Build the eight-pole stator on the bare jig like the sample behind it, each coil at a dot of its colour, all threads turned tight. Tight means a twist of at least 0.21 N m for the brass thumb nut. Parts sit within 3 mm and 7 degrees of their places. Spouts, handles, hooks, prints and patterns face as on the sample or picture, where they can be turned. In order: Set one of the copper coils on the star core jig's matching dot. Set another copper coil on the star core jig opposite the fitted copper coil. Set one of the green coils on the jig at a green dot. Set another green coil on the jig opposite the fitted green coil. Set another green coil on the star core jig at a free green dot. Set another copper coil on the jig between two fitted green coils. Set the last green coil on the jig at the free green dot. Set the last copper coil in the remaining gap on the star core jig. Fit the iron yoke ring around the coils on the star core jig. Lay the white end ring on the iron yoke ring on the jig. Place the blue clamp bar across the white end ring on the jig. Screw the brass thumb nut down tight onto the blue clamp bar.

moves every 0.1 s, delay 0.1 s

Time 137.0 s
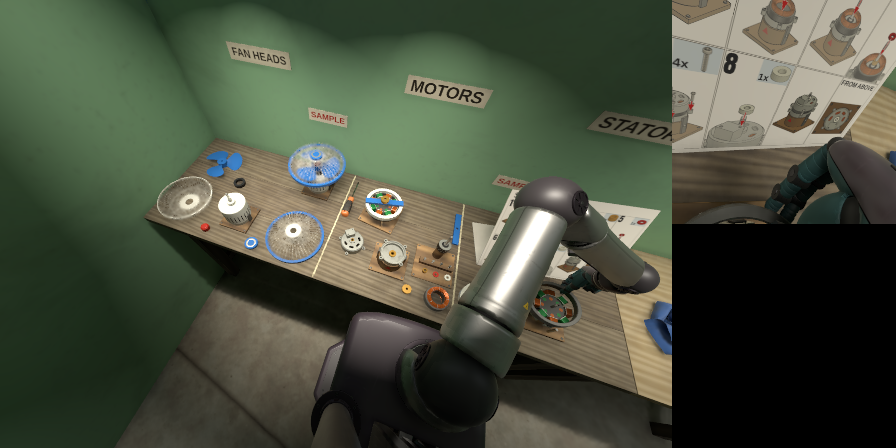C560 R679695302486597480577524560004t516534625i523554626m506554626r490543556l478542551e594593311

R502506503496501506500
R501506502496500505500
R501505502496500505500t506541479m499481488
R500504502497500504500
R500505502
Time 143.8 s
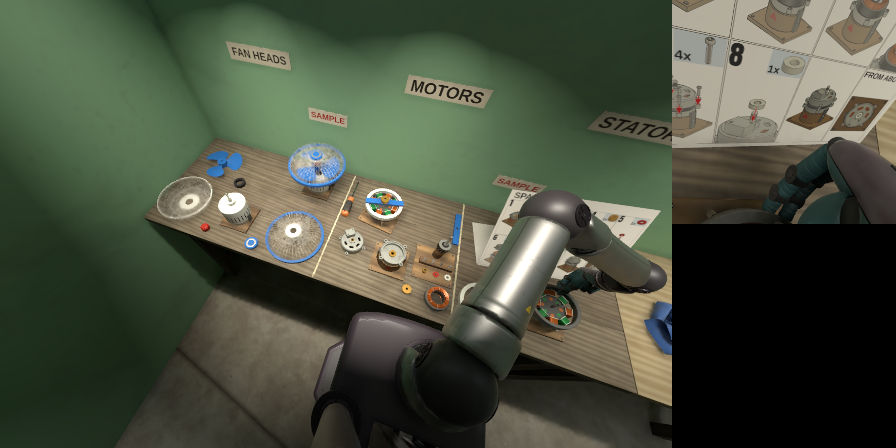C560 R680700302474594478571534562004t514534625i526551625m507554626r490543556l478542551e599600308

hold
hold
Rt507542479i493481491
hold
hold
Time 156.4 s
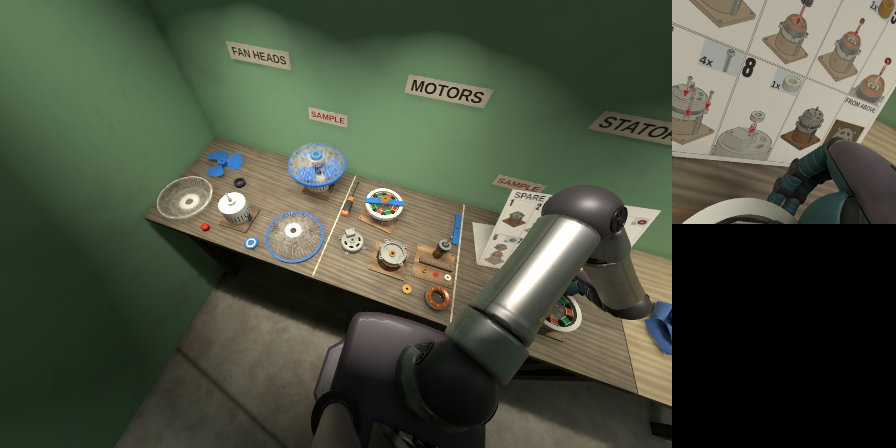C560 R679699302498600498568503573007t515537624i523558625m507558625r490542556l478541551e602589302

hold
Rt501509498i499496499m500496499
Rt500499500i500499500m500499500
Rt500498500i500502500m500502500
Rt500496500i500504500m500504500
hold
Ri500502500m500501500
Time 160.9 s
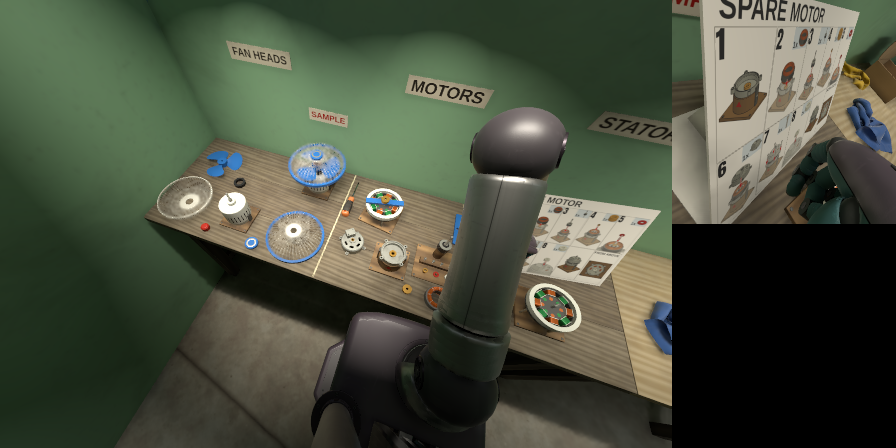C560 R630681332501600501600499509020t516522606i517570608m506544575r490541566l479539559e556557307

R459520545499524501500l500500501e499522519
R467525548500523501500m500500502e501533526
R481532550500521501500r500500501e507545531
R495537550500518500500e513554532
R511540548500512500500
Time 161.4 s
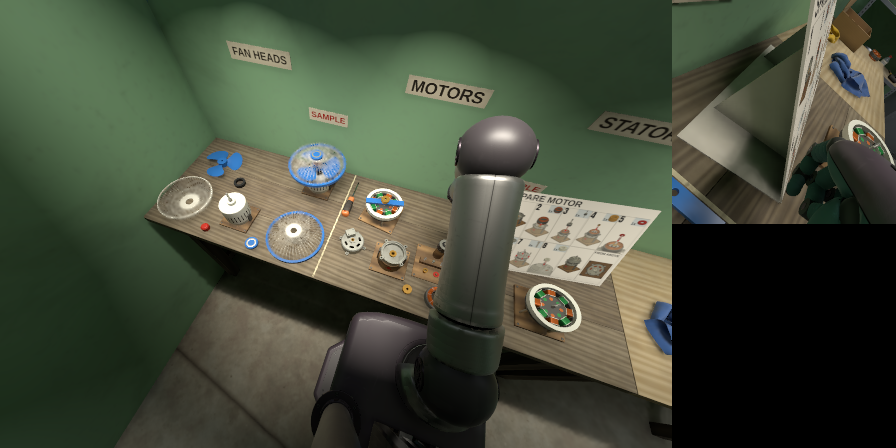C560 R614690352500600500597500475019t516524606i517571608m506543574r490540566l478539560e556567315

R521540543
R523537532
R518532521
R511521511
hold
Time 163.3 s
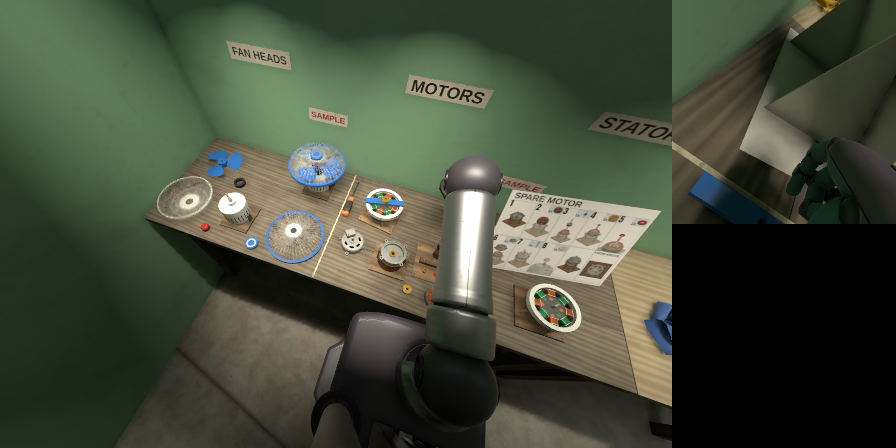C560 R622712370500600500594500465018t516524606i517570607m506544574r490540566l478539560e565595325

R500523498t500499500i500500501m500500501r499500500l501500500
R500518498t500503499i500497499m500500499r500500499l500500499
R500511499t500499501i500501501m500500501r500500501l500500501
hold
hold
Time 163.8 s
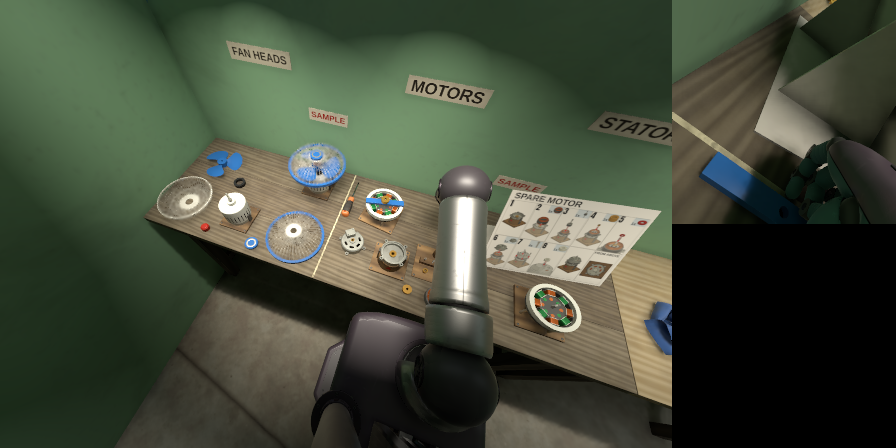C560 R622721370500600500594500465014t517527606i517567607m506543574r490540565l479539559e565603327

Rt500499500
Ri499501500
hold
Rt500510500i500495500
Ri501491501
Rt500501500i500499500m500500499r500500499l500500499
Rt500499498i500499498m500500497r500500497l500500498
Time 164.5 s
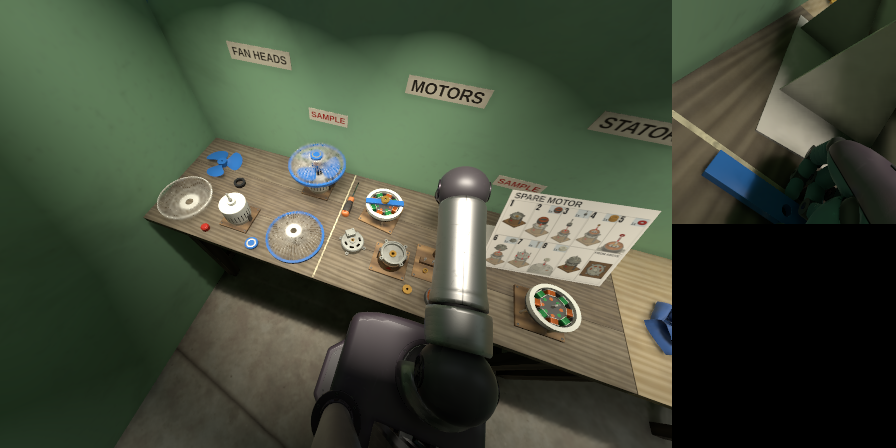C560 R622722370500600500594500465008t517531607i517565608m506543575r490540566l479539560e565603327

R500501499t501502497i501497497l500500497
Rm500500497r500500497l501500497
R500497499t501505499i501495499m500500497r500500497
R500493499m500500497r500500497l501501498
R500483498500498500500t500505499i500495499m500500497r500500497l500500498
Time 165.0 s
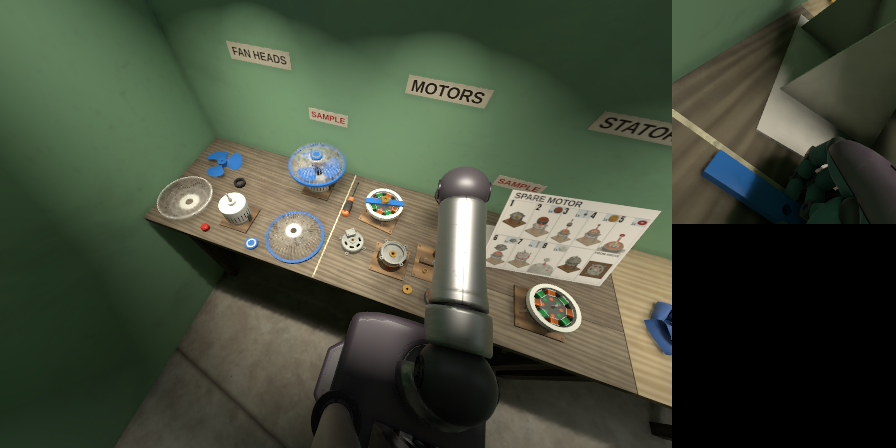C560 R622722370500600500594500465008t518530605i518564607m506544571r490540562l479539556e565603327

R499470497500495500500t500506498i500494498m500500497r500500497l500500498
R496459494500490500500i501494498m500500497l500500498e496458491
R492454488500484500500m500500497r500501497l500501498
R488453483500479500500
R486453478500477500500m500501497l500501498
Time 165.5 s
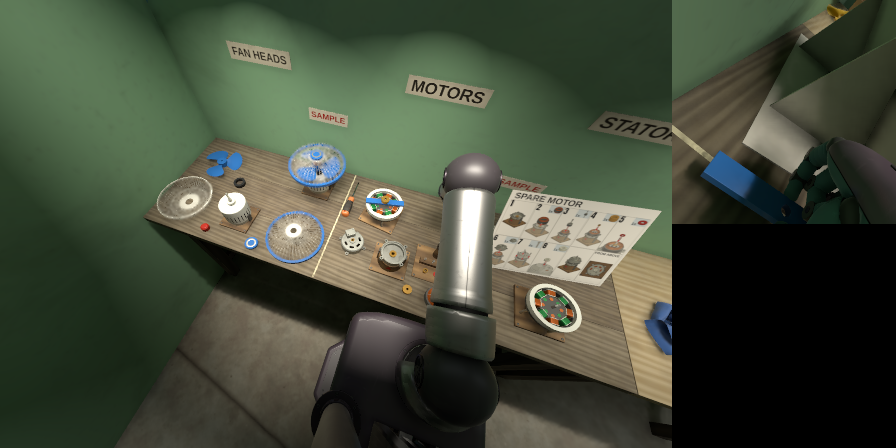C560 R621710368500600500597500475008t517531606i518564608m506544566r491540558l479540553e563590324

R486454474500476500500r499501499
R488455471500476500500
R493457468500476501500
R498460465500475501500r500502499l500501499
R504464461500475500500
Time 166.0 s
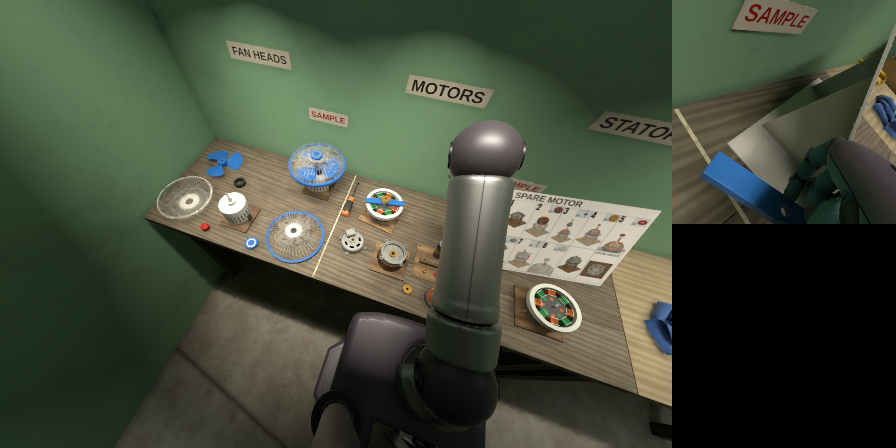C560 R615690358500600500600500510008t517531606i518564608m506545563r490542557l478541551e554567314

R510470458500475500500
R515477455500476500500
R521484455499477501500
R525488457500477501500e479526521
R531492459500477500500e503527521
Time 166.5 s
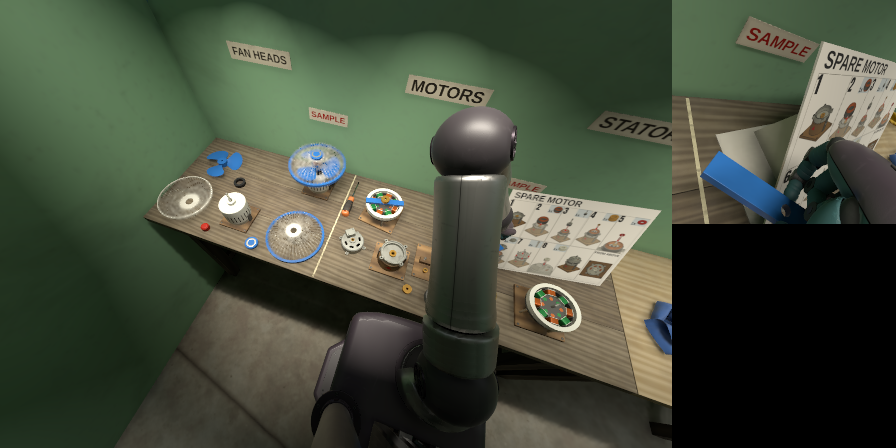C560 R620679341500600500590500545008t517531606i518564608m506545563r490543556l478542550e542560310

R534496460501476500500e523526519
R536501460501475500500
R537504460501475500500
R538506461501475500500
R537507462501476500500e564521499
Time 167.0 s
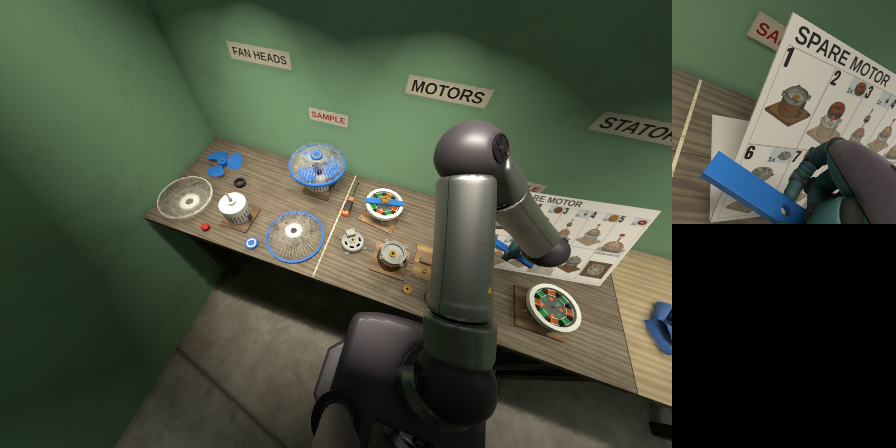C560 R633678324500600499569501573008t517531606i518564608m506545563r490543556l478542550e552570317

R537508462500476500500e564523495
R537509462500476500500e564525490
R537509462500475500500e564524484
R537510462501476500500e563527480
R537511463501476500500
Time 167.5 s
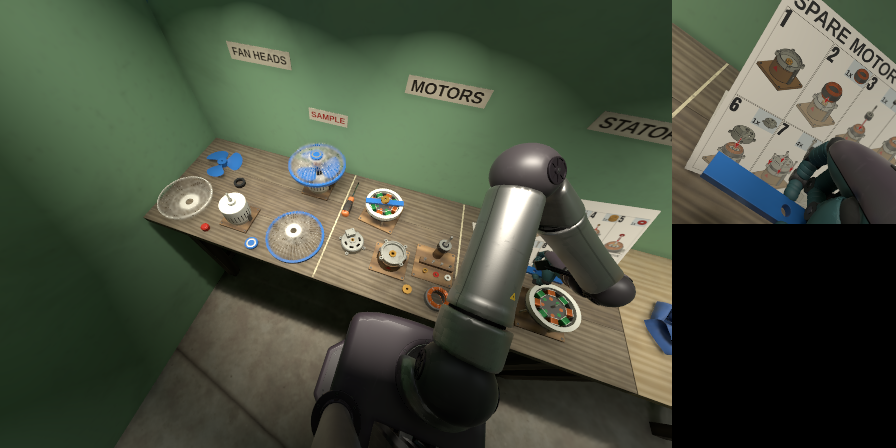C560 R649682308500600499538501592008t517531606i518564608m506545563r490543556l478542550e579579314

R537514464500476500500
R537515465500476500500
R533518468500479500500
R525522475501485500500
R516522483501491500500
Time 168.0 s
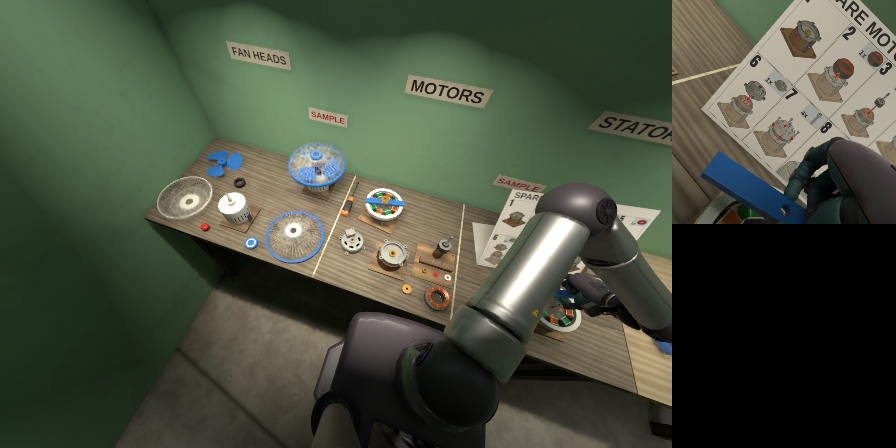C560 R665688294500600499504501600008t517531606i518564608m506545563r490543556l478542550e602592303

hold
R502506496
hold
hold
hold
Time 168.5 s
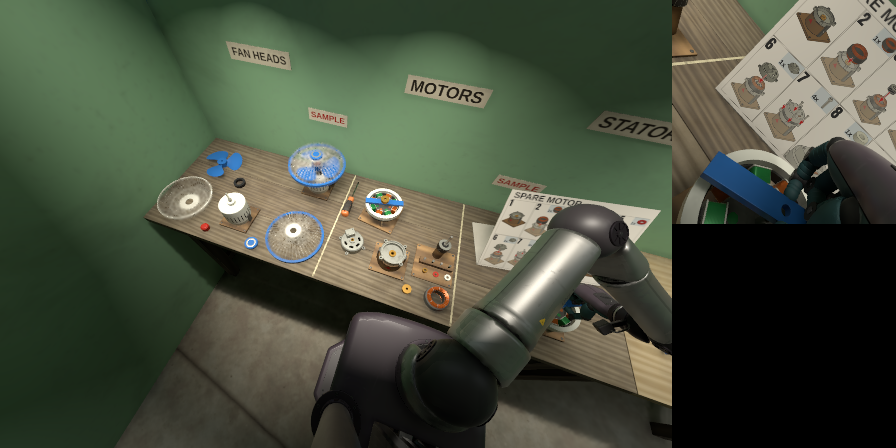C560 R669694289500600500496500600008t517531606i518564608m506545563r490543556l478542550e608598299

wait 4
R498500501500501500500
R498501501i501493496
R498502501500501500500
R499503500
R499504500
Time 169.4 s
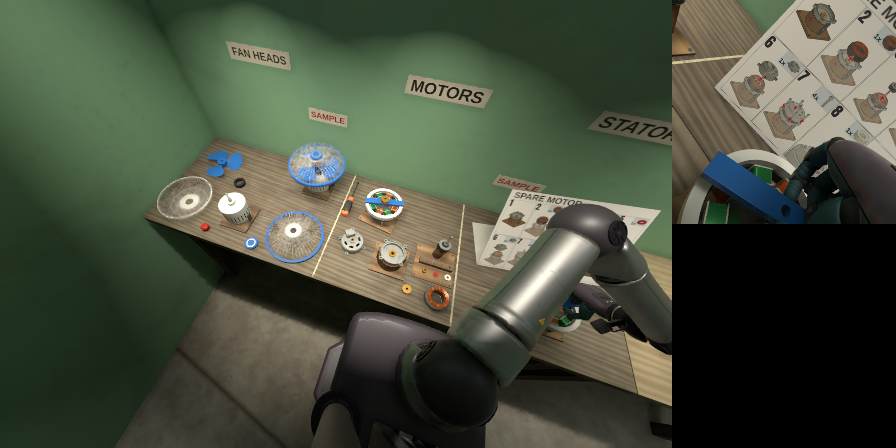C560 R669694290500600500497500600009t517531606i518563607m506545563r490543556l478542550e608598299

R499504499
R498503499
R498503499
hold
hold
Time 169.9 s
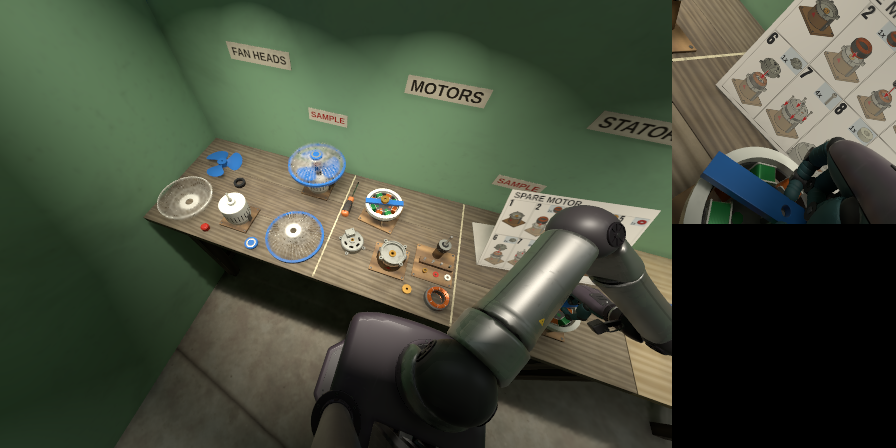C560 R669696290500600500498500600009t517530606i518563607m506545563r490543556l478542550e608599299

hold
R499499500
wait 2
R499503499
R499506499
R499509499
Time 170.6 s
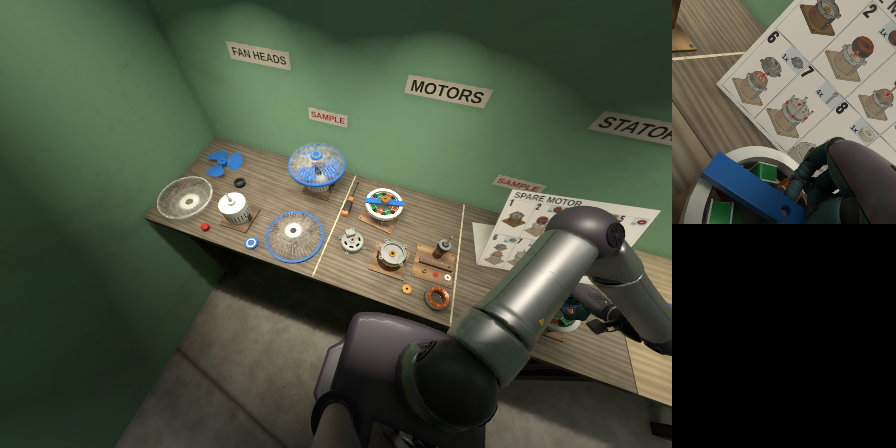C560 R669697290500600500497500600009t517530606i518563607m506545563r490543556l478542550e609599299

R499508499
R499507499
R499505499
hold
hold
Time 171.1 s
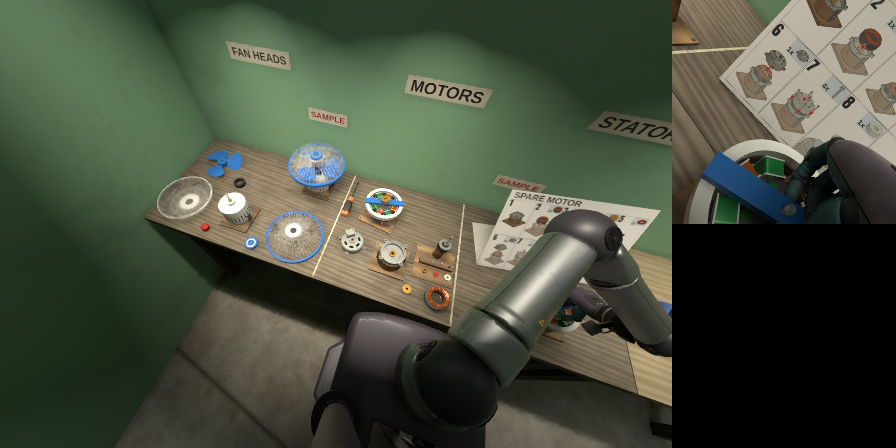C560 R669701290500600500497500600009t517530606i518563607m506545563r490543556l478542550e609602298

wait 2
Rt500503499i500497498
Rt501500500i500499500
Rt500498500i500502500
Rt499495500i499504500
Rt499495501i499505500
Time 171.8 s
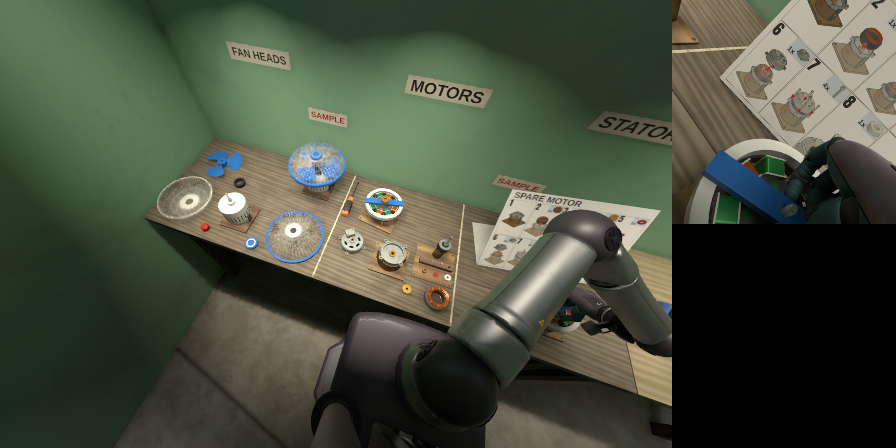C560 R669701290500600500497500600011t518529606i518565607m506545563r490543556l478542550e609602298

Rt500496500m500500502r500499501l500499501
Rm500499506r500500503l501497503
Rr500499504l500499504
R499497500m500500506r500498507l501498504
R499493500m500500506l501499505
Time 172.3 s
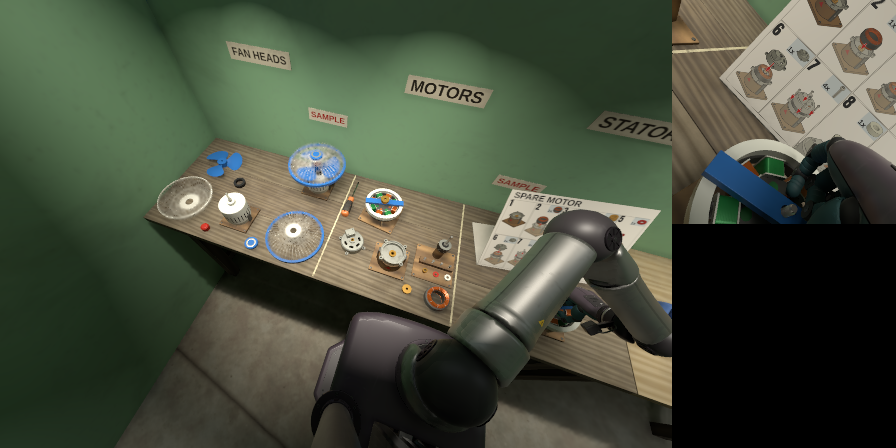C560 R669701290500600500497500600017t517524606i517569608m506544568r490542559l478540554e609602298

R499485499r500500503
R499474499r500500502l500501503
R499465499m500500501r500500502l500500502
R499459499e490479504
R498465500r500499501e491483504
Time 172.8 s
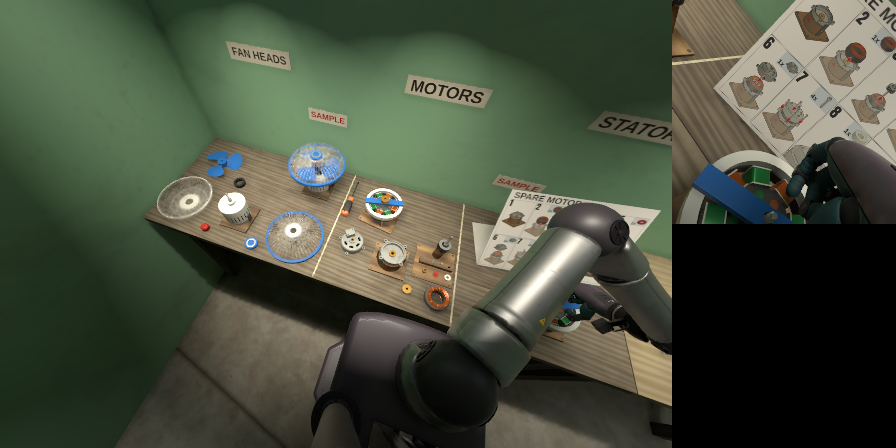C560 R669692290500600500498500600017t517524606i517569608m506544574r490541565l479539559e608597299

R499478499e494491503
Re497495501
hold
R499499500
hold
hold
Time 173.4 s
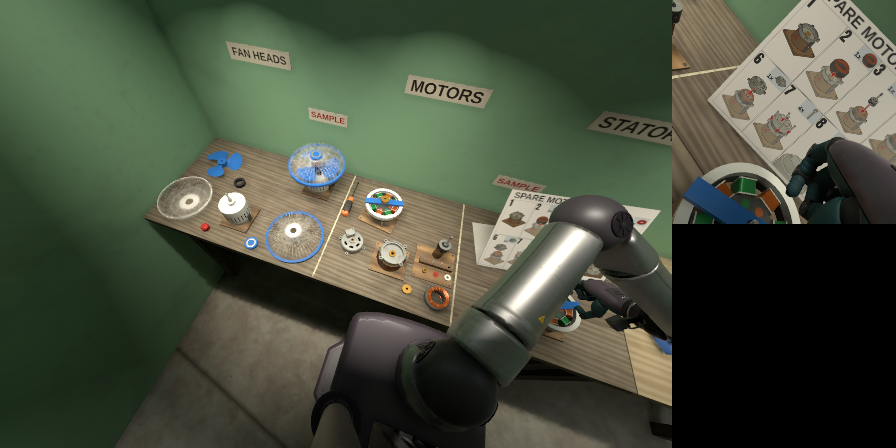C560 R669685290500600500498500600017t517524606i517569608m506544574r490540566l479539559e606593300

hold
Rt500500501i500501502m500500501
Rt501494509i500509511m499501512
Rt502482517i502522517m498513534
Rt499470515i502530513m499544547
Rt498471507i505525504m501557536
Rt498483500i506512499m502543514
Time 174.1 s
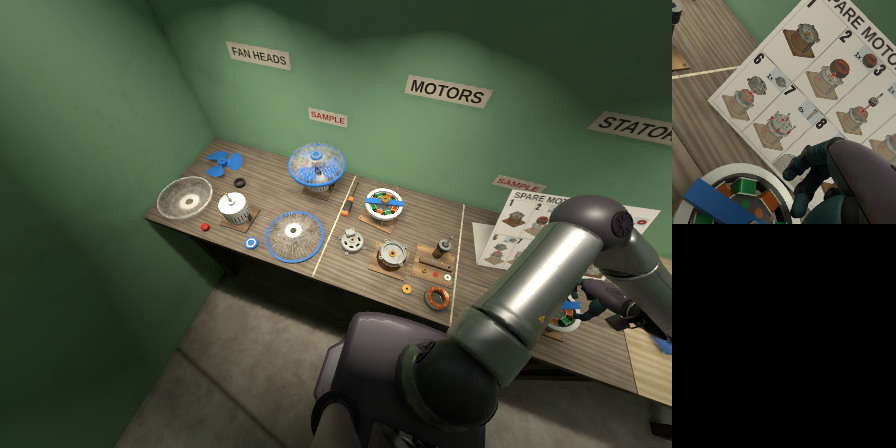C560 R669685290500600500497500600069t518500624i518598626m504570619r490540566l479539559e606593300

Rt498492498i505504499m502524501
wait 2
Rm500502500
hold
R497499499t500509502i500494501m500495500
R486499501500498500500t500518502i500484501m500488500
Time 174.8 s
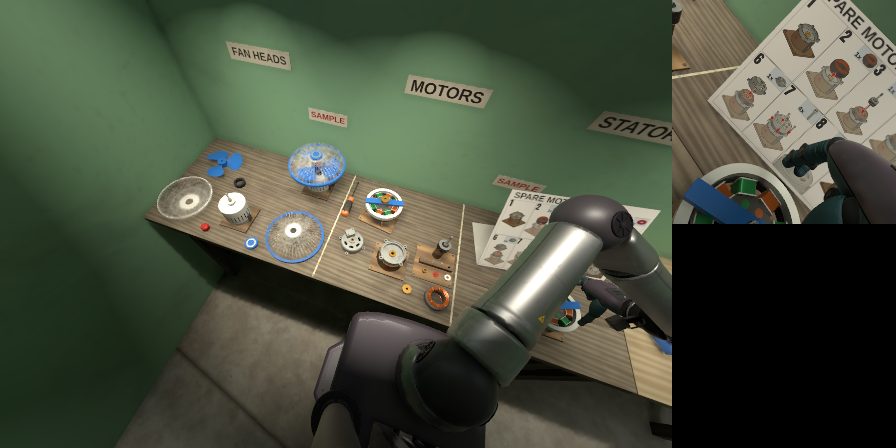C560 R669685290500600500497500600096t515488623i524606624m507606625r490540566l479539559e606593300

R472499504500494500500t500517501i500485501m500488500
R455499508500490500500t500512500i500488500m500488500
R443499510500487500500t500512500i500488500m500488500
R435499510500485500500i500488500m500488500
R432499511500484500500t500507500i500494500m500488500
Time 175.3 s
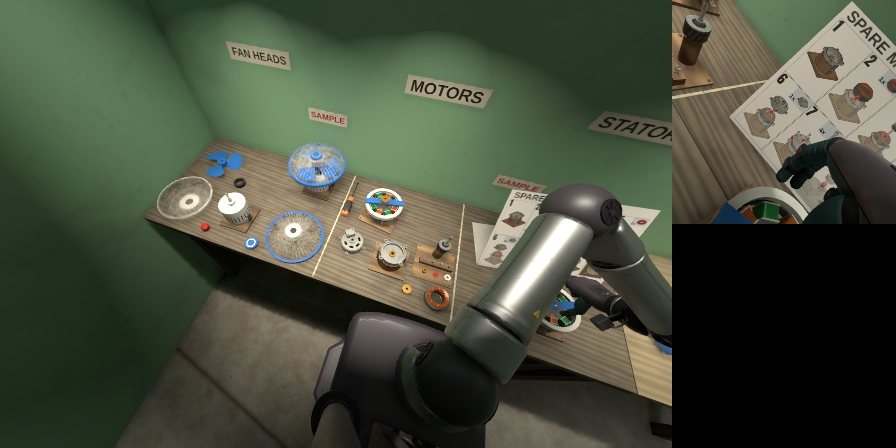C560 R656685292500600500488500599063t515509624i524585625m507589625r490540566l479539559e599589305

R431499511500484500500t500504500i500495500m500495500e460486522
R431499511500484500500t500503500m500495500e458486521
R431500510500484501500t500503500m500497500e457488520
R431499511500484501500t500507499i499496499m500495499
R431500511500484501500t500501500i500499500m500499500
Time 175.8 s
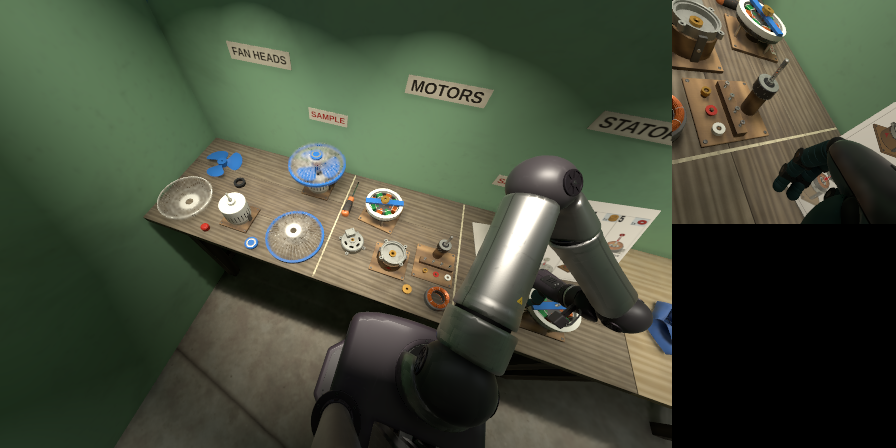C560 R628684297501600500466500594044t515517625i524576625m506577625r490540566l479539559e583582314

R431500511500484501500
R432502510500484500500
R432503510500484500500e450489508
R432505510500484500500e449492507
R432507511500484501500e449493505
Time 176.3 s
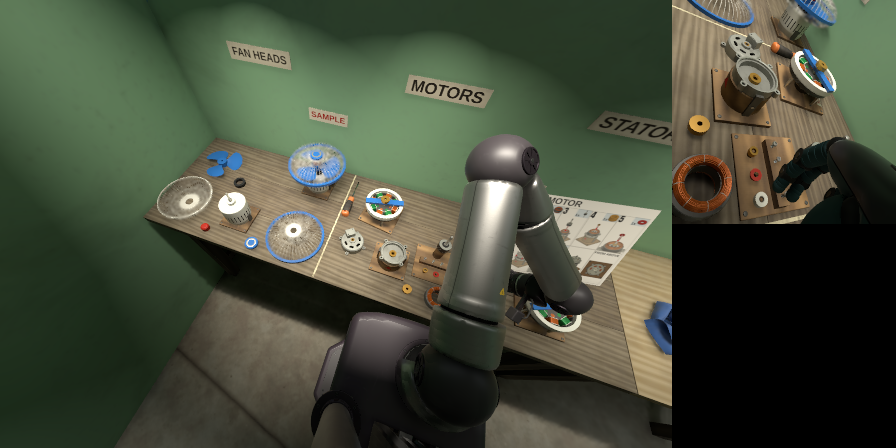C560 R599685303501600500445500583042t515518624i524575625m507575625r490540566l479539559e563576318

R433511511500485501500e451495503
R435516510500485501500e453499503
R440524509500485500500
R447531507500485500500
R462536504500487500500
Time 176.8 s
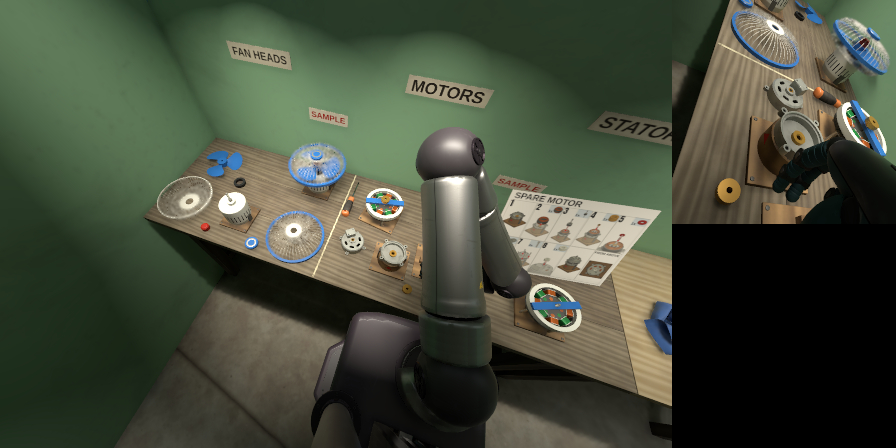C560 R571691308500600500427500569042t515518624i524575625m507575625r490540566l479539559e543575321

R477535502500491501500
R490525501500495501500
hold
hold
hold
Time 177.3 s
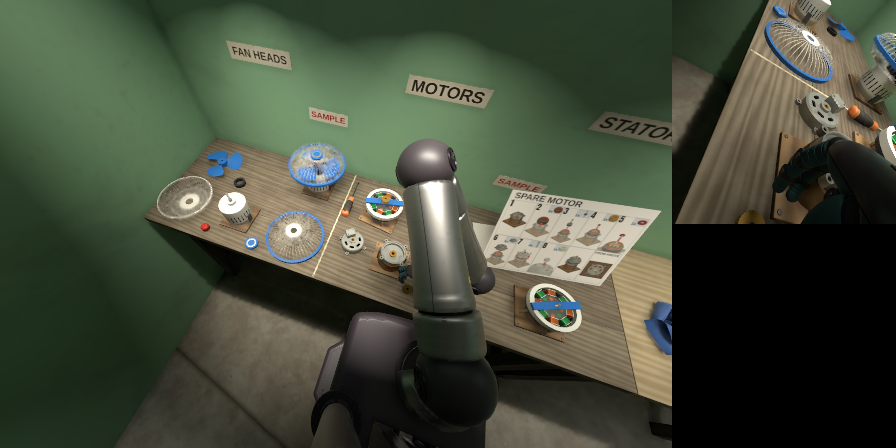C560 R561703309500600499419500559042t515518624i524575625m507575625r490540566l479539559e539584324

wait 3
R502500498
hold
R502500499
hold
hold
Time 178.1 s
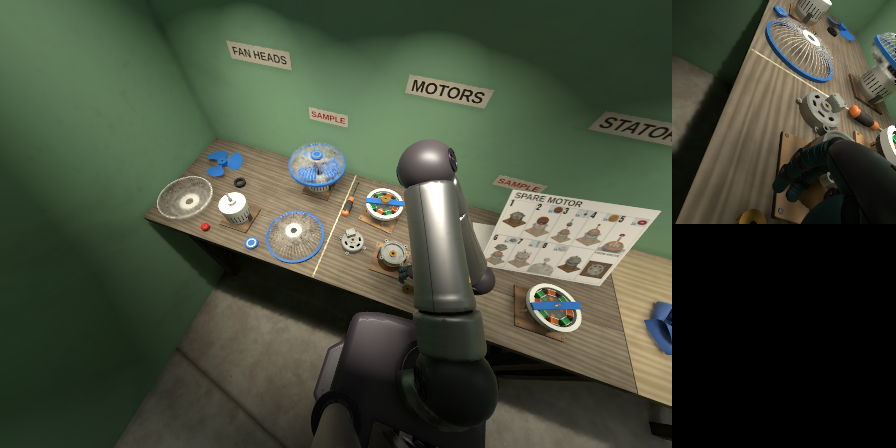C560 R561703309500600500419500559042t515518624i524575625m507575625r490540566l479539559e539584324

hold
R500510497e500512505
R500520497
R500527497
R500527498
R500523498
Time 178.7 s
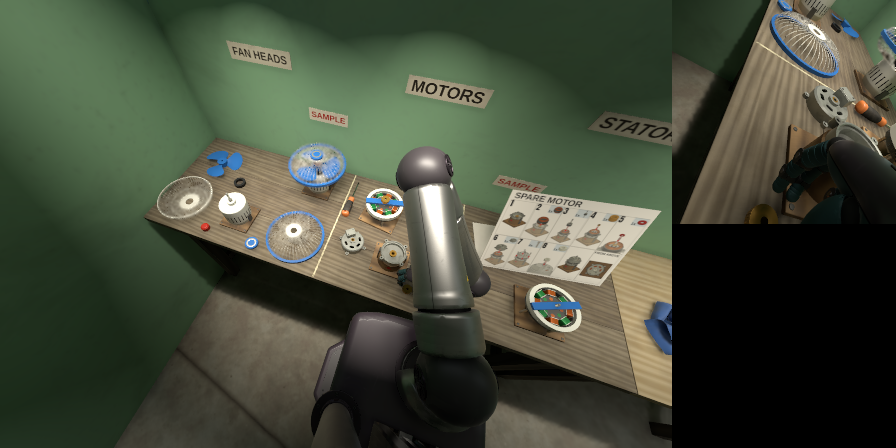C560 R561710309500600499419500559042t515518624i524575625m507575625r490540566l479539559e540590326

R500518498
R500511498
hold
hold
hold
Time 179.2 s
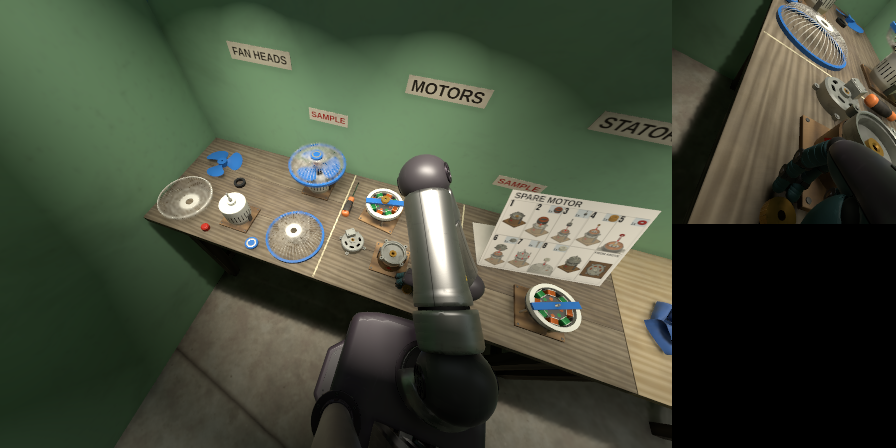C560 R561716309500600500419500559042t515518624i524575625m507575625r490540566l479539559e543596328

hold
Rt500512500i500488500m500488500
hold
Rt500503499i499498499m500499499
Rt501509497i499498498m500498498r500500499l500501499
Rt502519494i499493498m499493497r500500497l501500497
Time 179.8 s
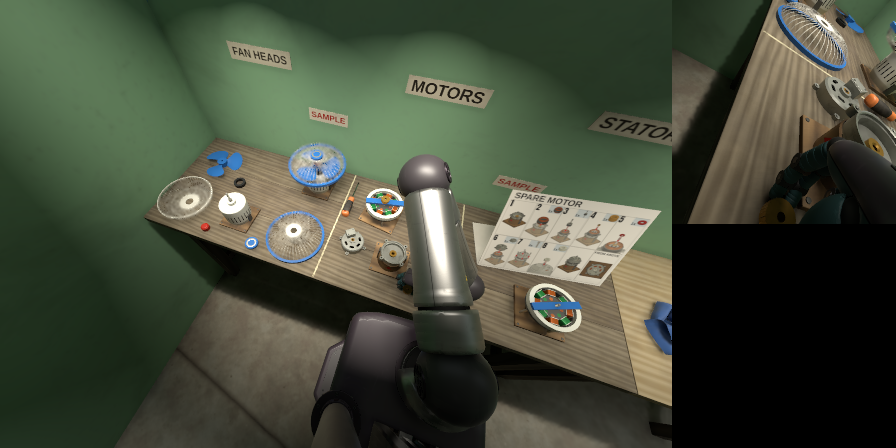C560 R561716309500600500419500559029t515525624i524568625m507569625r490540566l479539559e543596328

Rt502523493i499488497m499489496l501500497
R501492499r500500497l501500497
R501479499t501518495m500489497r500500497l501500497
R506463499t501514496i499491498m500491498r500500497e491468491
R513450497r500500497l500500498e493459486
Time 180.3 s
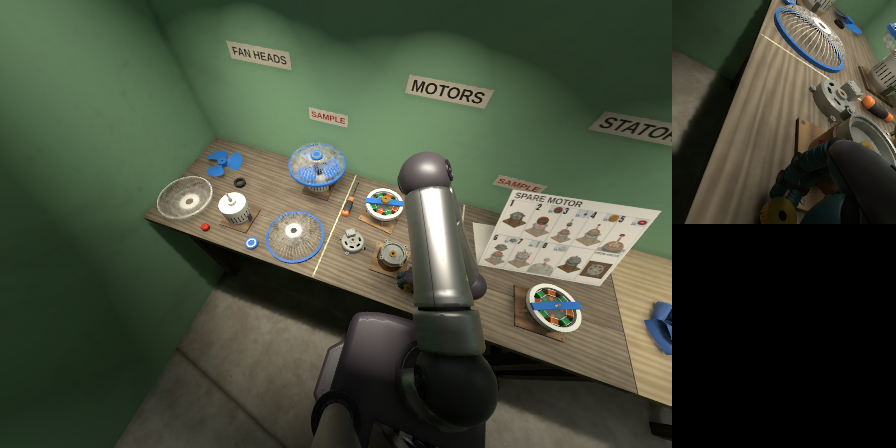C560 R561712309500600500419500559024t515528624i524566625m506568625r490540561l480539555e542594328

R525446495501501500500t502516495m500491497r500500497l500500498e501459485
R538449492500502500500t502519494i498490497m500490496l500501498
R550458490500502500500t502522493i498489497m499489495r500501498
R558467489500502500500t503523492m499488495l500501499
R563476488500502500500l500501499
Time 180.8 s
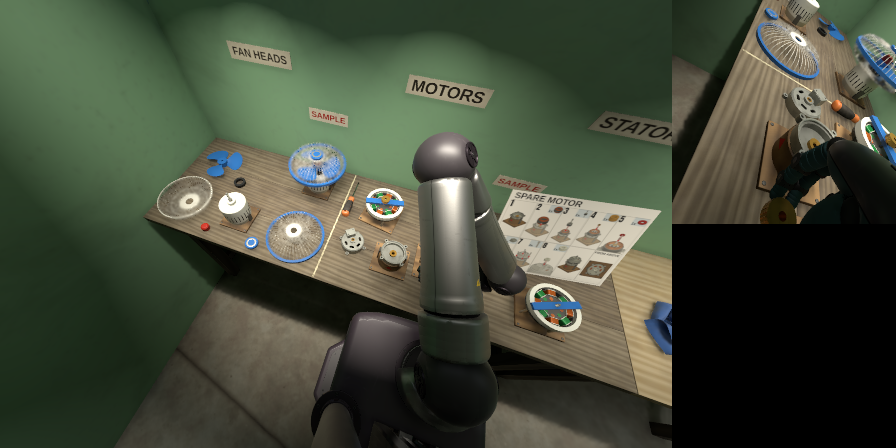C560 R575692307500600500420500560024t515528624i524566625m506567625r491540558l479540552e545579322

R565482487500502500500m500489496r499501499e545506498
R567487487500502500500
R567491487499502500500
R568494487500502500500t502522493r500502499l500501500
R568497487500502500500
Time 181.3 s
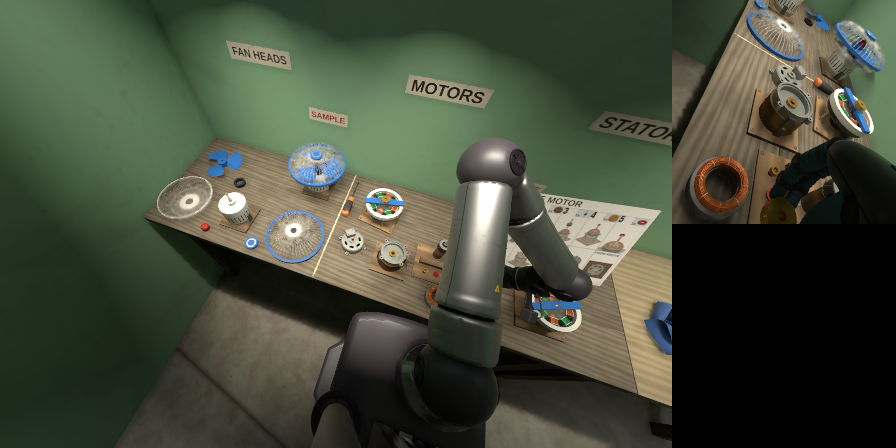C560 R602685302500600500422500562023t515528624i524566625m506567625r490541557l479541551e564580320

R568498487500502499500e550520488
R567499487500502499500
R567499487500502499500
R567500487500502500500
R567500487500502500500
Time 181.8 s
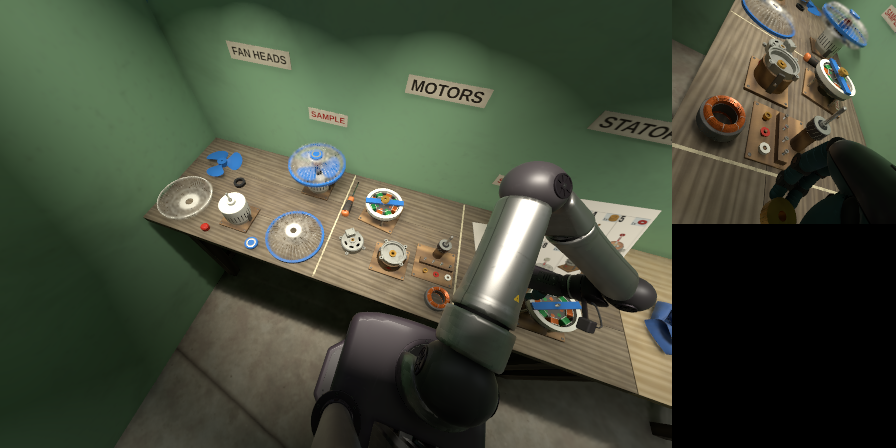C560 R631684296500600500424500565024t515528624i524566625m506567625r490543556l478542551e585588314

R567501488
R566501488501502499500
R564502488501502499500
R556504489
R543508492500502499500
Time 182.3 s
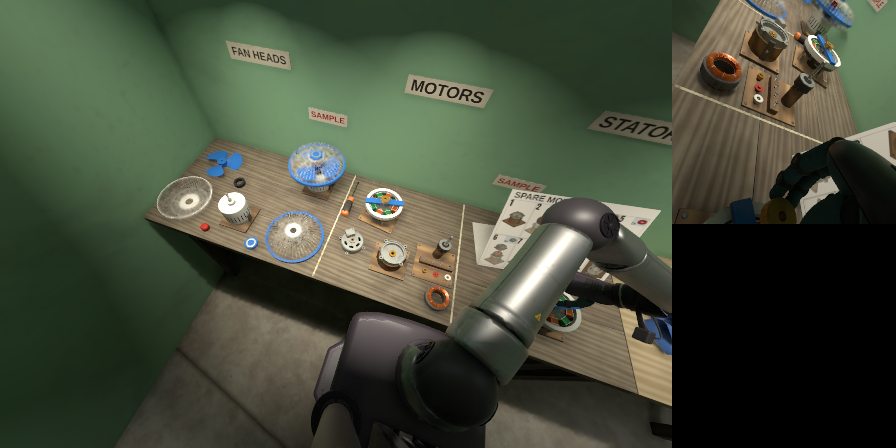C560 R659685291499600500426500567024t515528624i524566625m506567625r490543556l478542551e605597301

R527509495
R513506498
R504502499
hold
hold
hold
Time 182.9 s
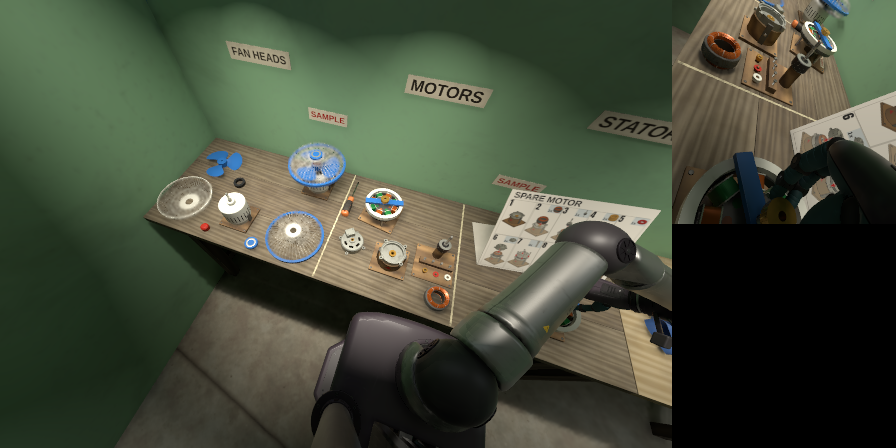C560 R669688290500600500427500568024t515528624i524566625m506567625r490543556l478542551e614603293

hold
R498499500
R497499500
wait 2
Ri498488496m499488495
hold
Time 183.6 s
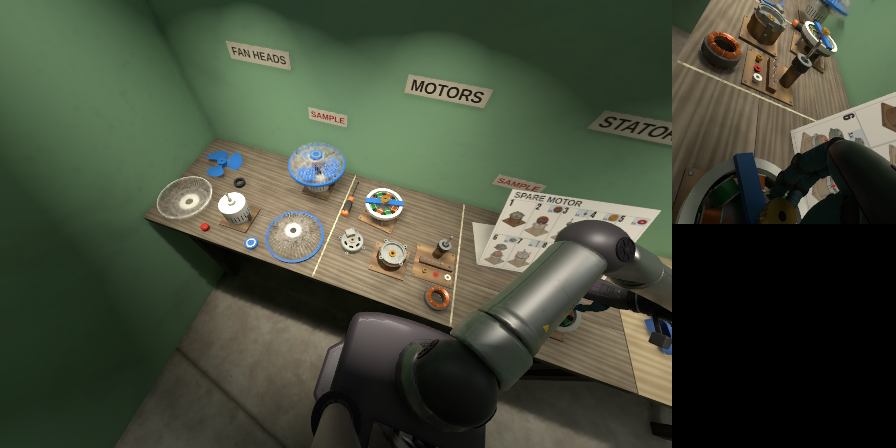C560 R668688290500600500427500568023t515528624i524566625m506567625r490543556l478542551e613603294

hold
R498501499
R497504498
R497506499
R498506499
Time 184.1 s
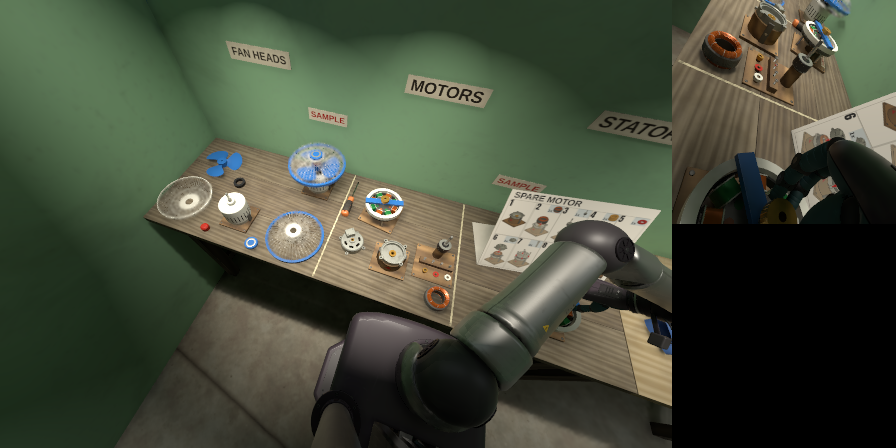C560 R668689289500600500427500568023t515528624i523565625m506567624r490543556l478542551e613603294

R499505500
R499504499
R499503499
R499502499
R499501500
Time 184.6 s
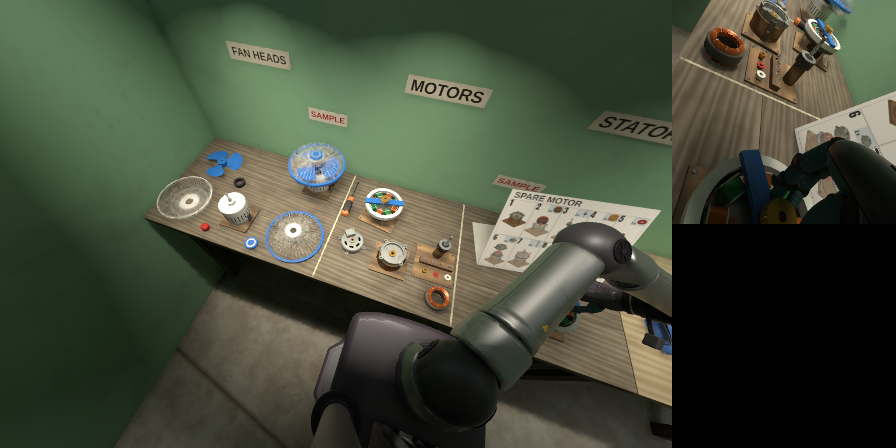C560 R668692289500600500427500568023t515528624i523566625m506567624r490543556l478542551e614605294

hold
hold
R500500500500522500500
R499500500500544500500
R499500500500561500500t501522493m500489496e485473512
R499500499500567500500
